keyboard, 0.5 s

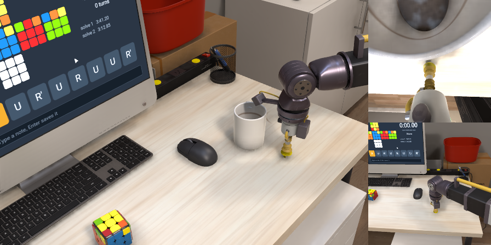R 216 676 805, -2 100 -1, 48 2 88, 40. Camera 698, -3 59 81, 100 5 0

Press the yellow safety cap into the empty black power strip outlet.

> f8 e1 l1
